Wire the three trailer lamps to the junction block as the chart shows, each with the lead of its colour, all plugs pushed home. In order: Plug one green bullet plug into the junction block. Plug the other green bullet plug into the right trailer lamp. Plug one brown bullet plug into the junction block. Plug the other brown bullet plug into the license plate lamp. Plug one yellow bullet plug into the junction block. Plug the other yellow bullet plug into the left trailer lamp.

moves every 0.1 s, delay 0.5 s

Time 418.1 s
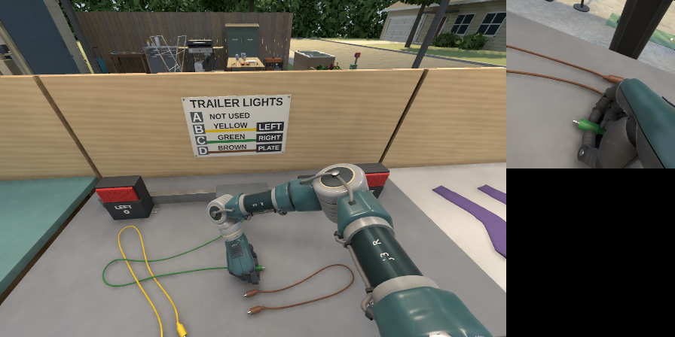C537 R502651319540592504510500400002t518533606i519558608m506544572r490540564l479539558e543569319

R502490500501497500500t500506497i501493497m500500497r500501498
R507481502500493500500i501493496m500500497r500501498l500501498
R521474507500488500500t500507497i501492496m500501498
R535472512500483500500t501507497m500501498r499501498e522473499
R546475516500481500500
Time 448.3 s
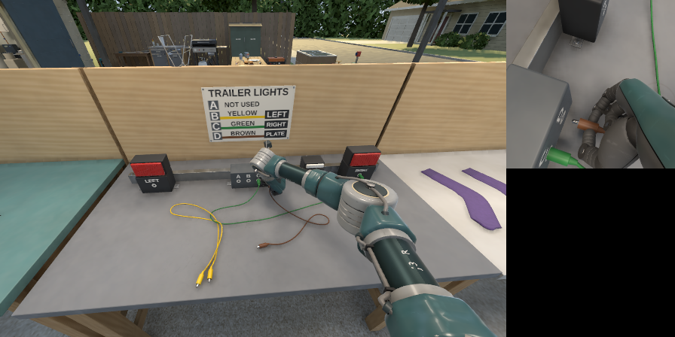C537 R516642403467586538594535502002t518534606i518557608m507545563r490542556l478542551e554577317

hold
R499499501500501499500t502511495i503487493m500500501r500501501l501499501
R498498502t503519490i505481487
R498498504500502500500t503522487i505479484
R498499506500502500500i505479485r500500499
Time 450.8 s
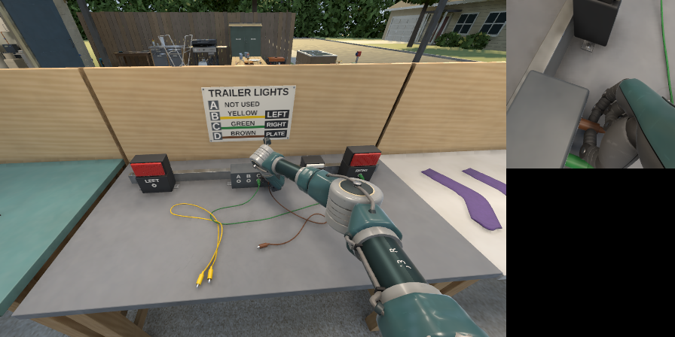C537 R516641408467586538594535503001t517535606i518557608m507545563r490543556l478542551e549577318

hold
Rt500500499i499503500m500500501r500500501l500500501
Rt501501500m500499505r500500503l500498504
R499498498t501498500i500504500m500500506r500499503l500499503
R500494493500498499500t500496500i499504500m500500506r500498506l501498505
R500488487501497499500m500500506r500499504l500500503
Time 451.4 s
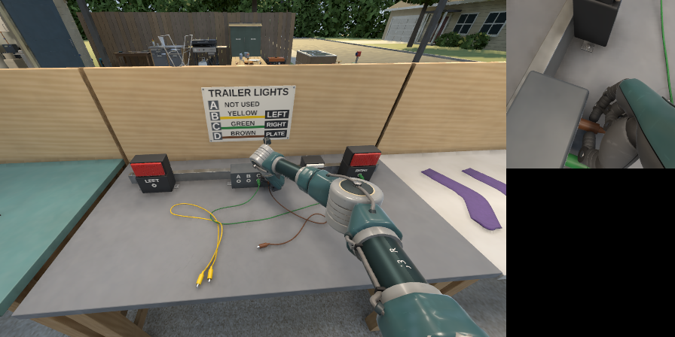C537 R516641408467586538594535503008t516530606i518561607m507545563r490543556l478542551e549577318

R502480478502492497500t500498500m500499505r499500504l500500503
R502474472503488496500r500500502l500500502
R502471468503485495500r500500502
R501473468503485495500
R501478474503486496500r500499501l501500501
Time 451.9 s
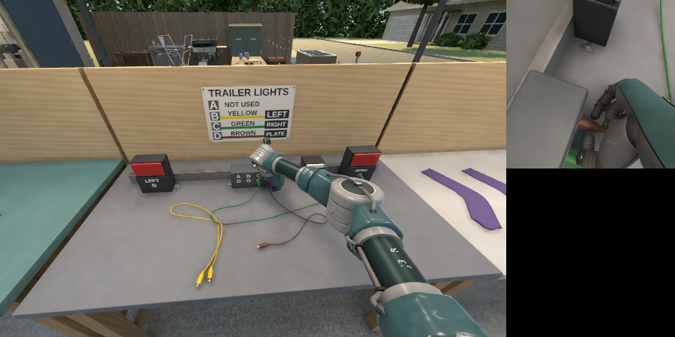C537 R516640406467586538594534505013t517527606i517566607m507544570r490541562l478540556e554575317

R500484482502489497500r500499501
R500491490501493498500l500499501
Rl500499501
hold
hold
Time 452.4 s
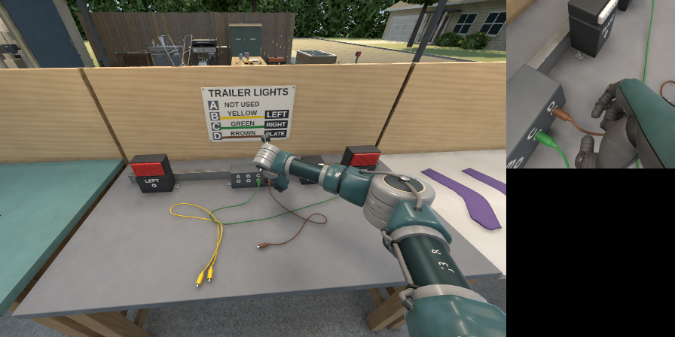C537 R517628392465587535593526527014t517526606i517567607m507543574r490541565l478540558e572569313

R499499495501493499500
R498499490501485498500
R499499483502480497500
R498500477502479497500
R498501473502480497500
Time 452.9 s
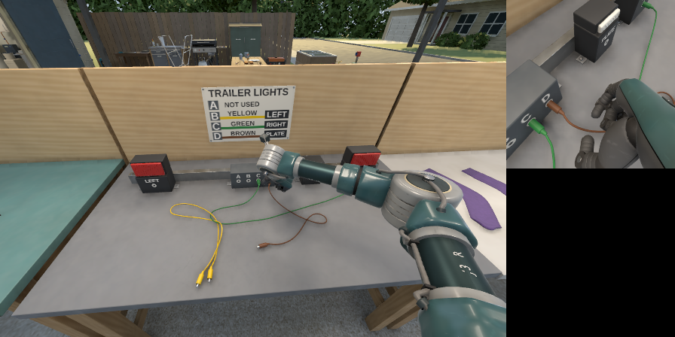C537 R517625389464587533591524535014t517526606i517567607m507543574r490540566l479539560e574567312

R497501473502480497500
R497502473502480497500
R497503473502480498500
R498503473502480498500
R498504473502480498500
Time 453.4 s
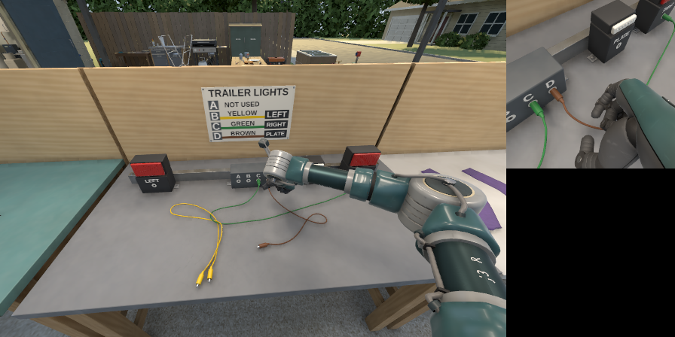C537 R516625381460588524578520559014t517526606i517567607m507543574r490540566l479539560e584567306

R497505473503480498500
R497506472503480498500
R497506473503480499500
R497507474503480499500
R497509474503480499500
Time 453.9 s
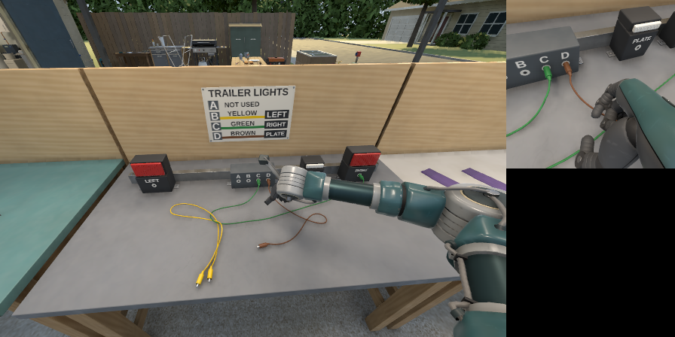C537 R515627367457590512553514584014t517526606i517567607m507543574r490540566l479539560e594566299

R497510474503480499500
R497512475503480499500
R497514477503480499500
R498516480504480500500e508501489
R498518484504481500500e505500493
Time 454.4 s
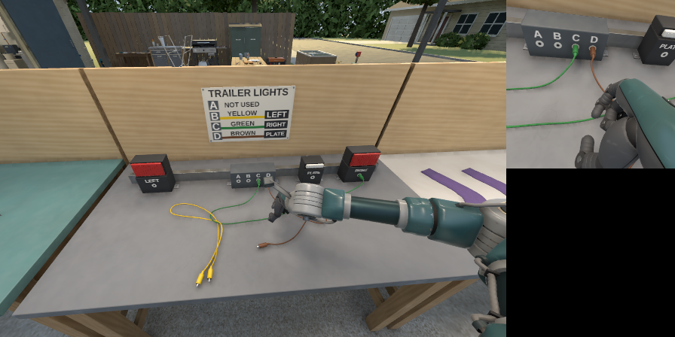C537 R514630354457590501521508597014t517526606i517567607m507543574r490540566l479539560e602568291

R498516490503483500500e503498497
R498513495502486500500e500497501
R499506498501491501500
R499502499
hold
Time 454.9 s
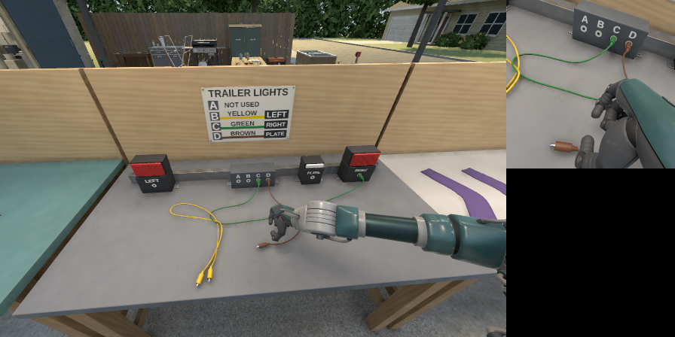C537 R513638342460591492485502599014t517526606i517567607m507543574r490540566l479539560e607568285

hold
R489509496500502499500
R481517494501504499500
R482520494
R491516497500502500500
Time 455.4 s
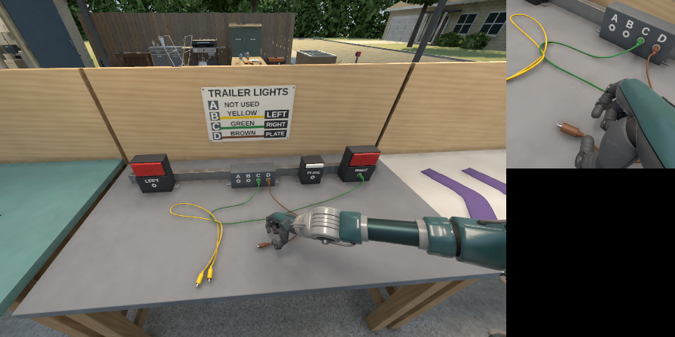C537 R513642340461591487469500595014t517526606i517567607m507543574r490540566l479539560e606567285

R498513498
R500510498
R500505499
hold
hold
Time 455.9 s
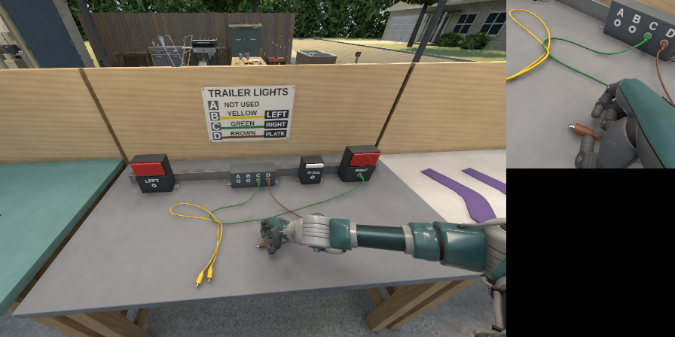C537 R508648338461591489472500596014t517526606i517567607m507543574r490540566l479539560e604573288

Rt500500501
R499499499t500502501i500498501
R499498499t500505500i500495500
Rt500505500
Ri501495500
Rt500502500i500495500
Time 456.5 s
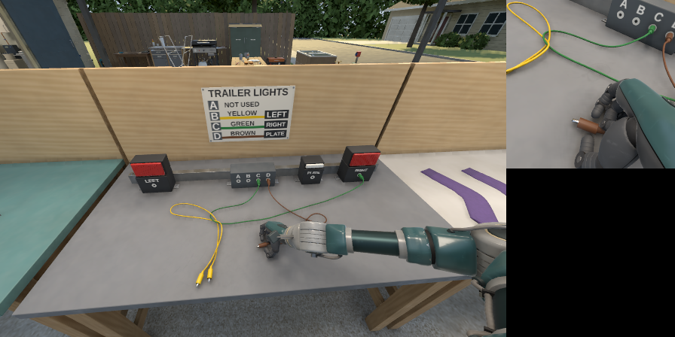C537 R507652338461591488472500596014t517526606i517567607m507543574r490540566l479539560e603576289

Rt500502500i500495500
Rt500502500i501495500
Rt500501500i500499500
Rt500501499i500498499m500500499l500500499
R499500499t501503498i501497498m500500497r500500497l501500497
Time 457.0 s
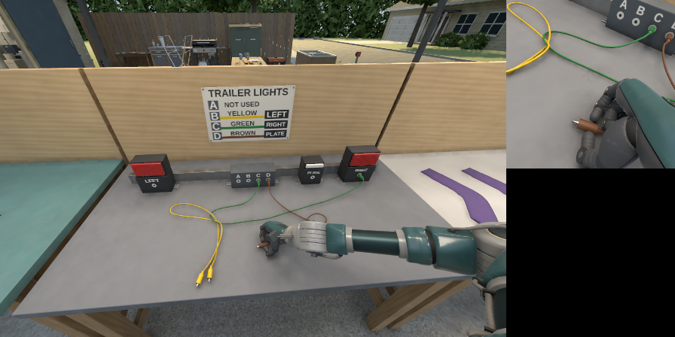C537 R507651338461591489472500596005t517531606i518560608m507543574r490540566l479539560e603576289

hold
Rt501504498i501495498m500500497r500500497l501501497
Rt500503499m500500497r500500497l500500497
Rm500500497l500500498
Rm500500497r500500497l500500498
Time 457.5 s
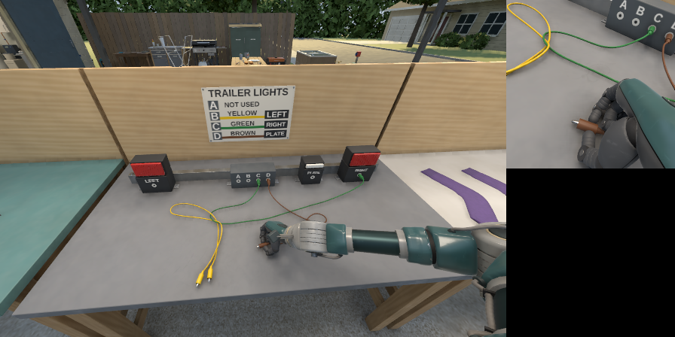C537 R507651338461591489472500596003t517532606i518558608m507544573r490540566l478539559e603576289

R499499499t500504498i501495497m500500497r500501498l500501498
R500493500501503500500t500506497i501493496m500500497r500501498
R502486501501507500500m500500497r500501498l500501498
R508477505500513500500t500507497i501492496m500501498
R514473509500518499500t501507497m500501498r499501498
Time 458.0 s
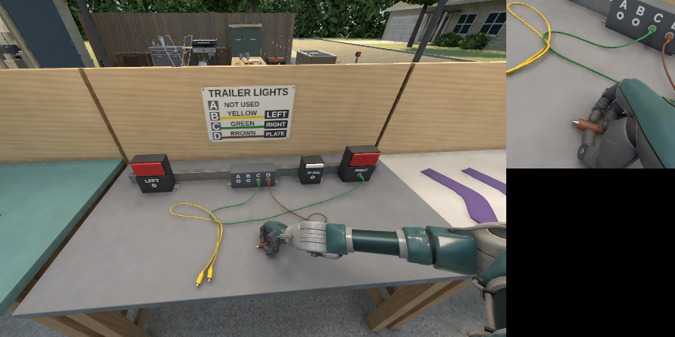C537 R507651338461591489472500596002t518533606i519557608m507544568r490540560l479539554e603576289

R520474516500521499500
R524478520500521500500r500501499l500501499
R527483523500521500500
R528486523500520500500e503492497
R528489524500520500500
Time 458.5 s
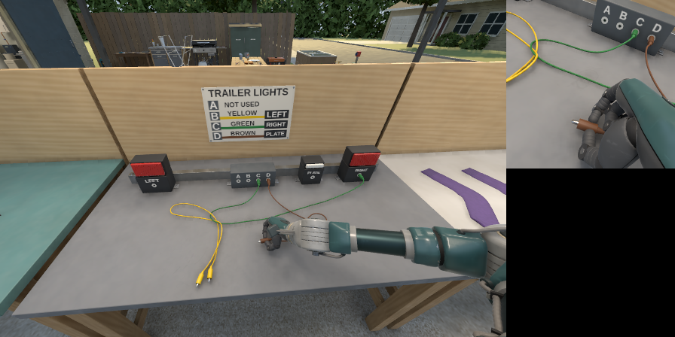C537 R510643341460591496489500599002t517534606i518557608m507545563r490541557l478541552e605575286

R528491525500521499500
R529494525500521499500
R528495525500521500500
R528497525500521500500
R527498526500521500500
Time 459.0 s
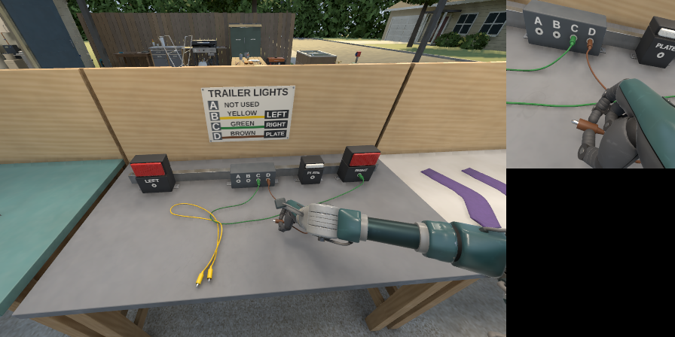C537 R523635352460591509522500598002t518534606i518557608m507545563r490542556l478542551e607572284

R528499527500521499500
R528500527500521499500
R527500527500521500500
R526502527500521500500
R526503527500521499500
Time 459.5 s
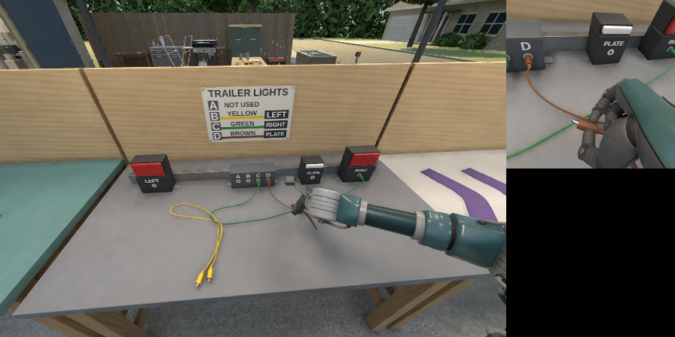C537 R539633367467592524559500581002t518534606i518557608m507545563r490542556l478542551e605572286

R525505527500520499500
R524506528500520500500
R523508529500521500500
R520510529500521500500
R517513527500521499500
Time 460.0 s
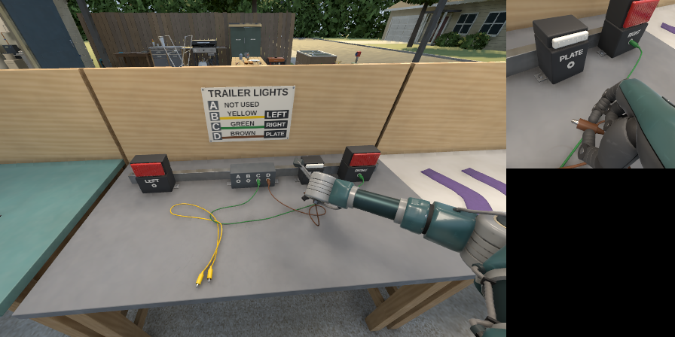C537 R553634381477592533582500557002t518534606i518557608m507545563r490542556l478542551e601573291

R511512522500519499500
R504510515500515499500
R500505506500509500500
hold
R500499499
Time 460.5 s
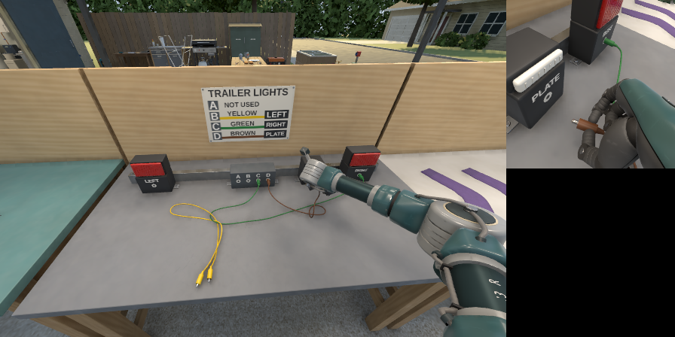C537 R567639398492592538598500520002t518534606i518557608m507545563r490542556l478542551e586577303

hold
hold
R497499506
R495499513501499500500
R495499514
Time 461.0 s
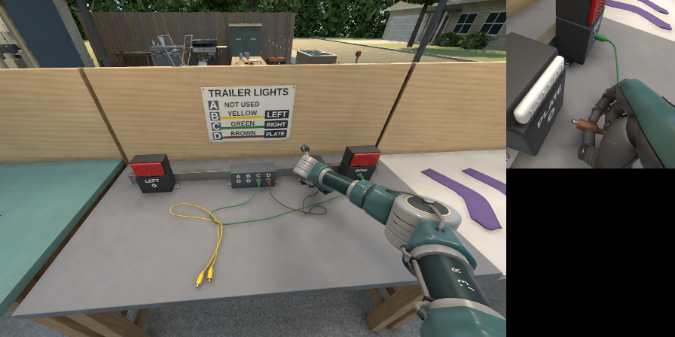C537 R569641402498592539600500505002t518534606i518557608m507545563r490542556l478542551e578579308

R497499510
R499499508
R499499507
R499499504
hold
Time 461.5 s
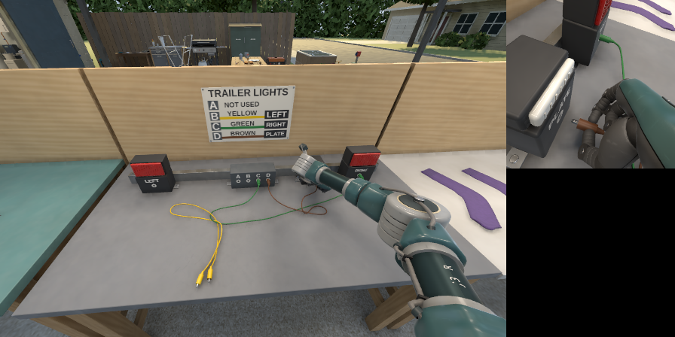C537 R567642406497592540600500506002t518534606i518557608m507545563r490542556l478542551e574580310

hold
hold
R498499502500501499500t502512494i503487493m500500501r499501501l501500501
R497500503500502500500t503520489i504481487
R496500505500503500500t504522486i505478484r500501500
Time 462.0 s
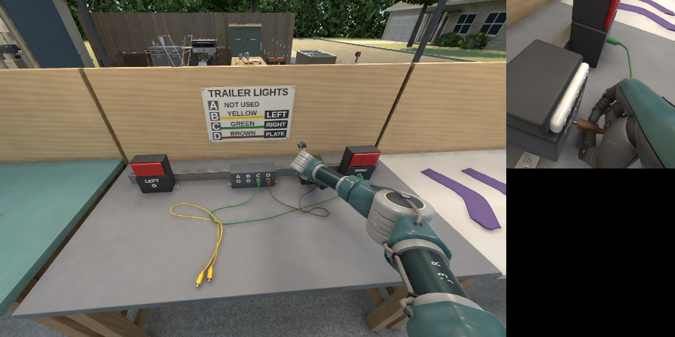C537 R567641409498592540600500506002t517534606i518557608m507545563r490542556l478542551e570580312

R495500507500504500500t504523486
R495500509500504500500t505522486i505477483m500500499r500500499l500500499
R494499508500504500500
R494499509501503500500i505478484
R494499509501503500500
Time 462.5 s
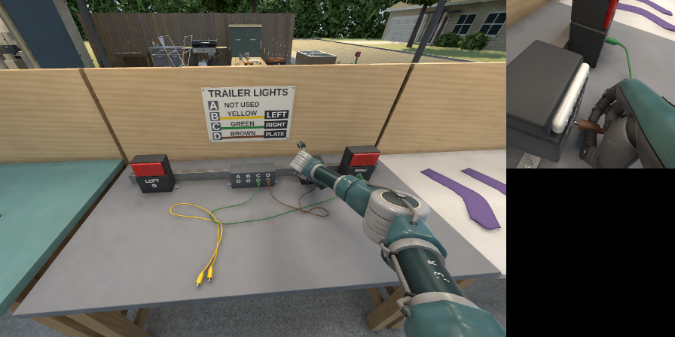C537 R567642410499592540600500503001t516535606i518557608m507545564r490543557l479542552e568580313

R494499508500503500500
R495499507500501500500
R498498503500495500500
R502498499501489500500
R502498498500491500500
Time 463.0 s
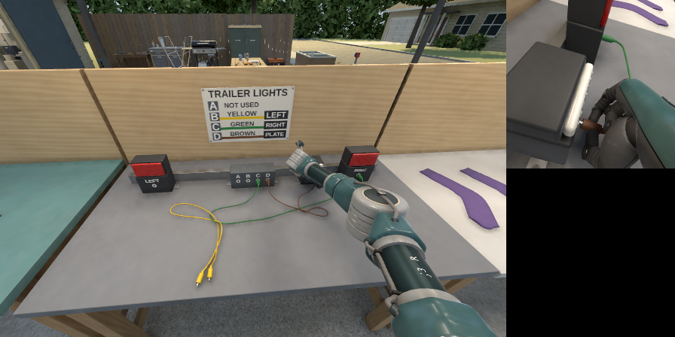C537 R566642413502592540600500497000t514536605i518557608m507545563r490543556l478542551e561581316

R499498499500495500500
hold
hold
R498496499500499500500
R499495497500498500500
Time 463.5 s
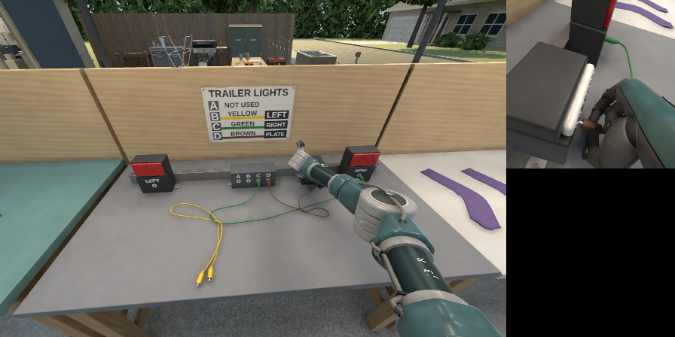C537 R567642411499591540600500503000t514536605i518557608m507545563r490543556l478542551e566580313

R499495497500499500500
R498496498500501500500
R497497501500503500500
R496497503500504500500
R495498506501504500500
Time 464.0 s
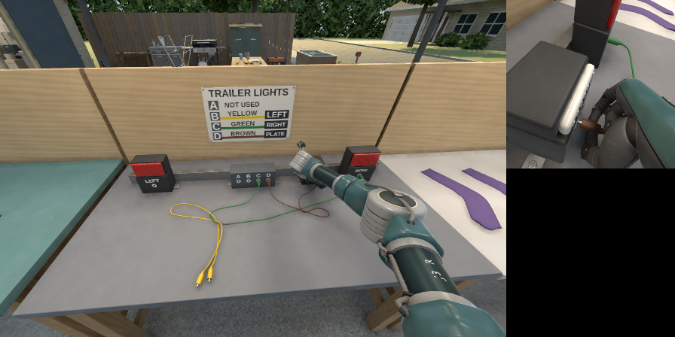C537 R567641410498592540600500505000t515535606i518557608m507545563r490543556l478542551e568580312

R495498509501504500500t504522485
R495498510500504500500
R495499510500503500500
R494499506500502500500t507521486
R495500505
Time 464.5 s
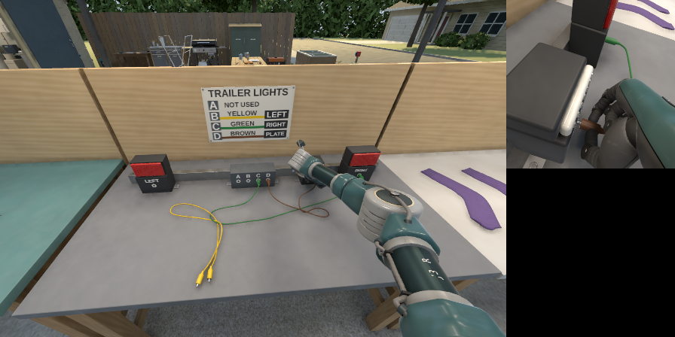C537 R567641411500592540600500500000t515536606i518557608m507545563r490543556l478542551e564580314

R499499501501495500500
R502498496501490500500
R502498496501491500500
hold
hold
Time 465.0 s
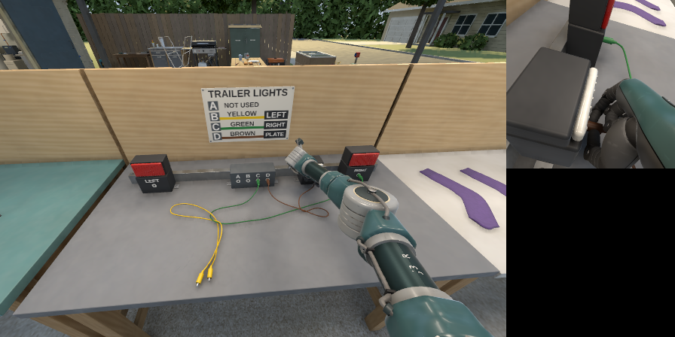C537 R566641414503592539600500494000t512536605i518558608m507545563r490543556l478542551e556580317

hold
Rt503512494i503487493
R499498499t499500500i500499500
Rt500499500i500501500
Rt500499499
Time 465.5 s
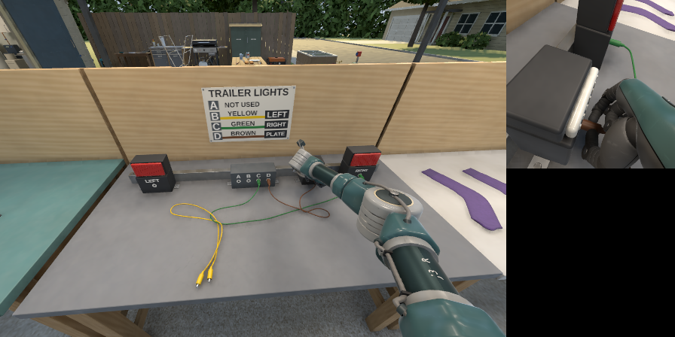C537 R567641412499592540600500504000t514536606i518557608m507545563r490543556l478542551e566579313

Rt500498499i500501499
Rt500497500i500502499
Rt502495500i500506499m500499504r500499502l500499503
Rt503496501i500504500m500498507r500498506
Rt503499501m500498507l501498506
Rm499500506l500499503
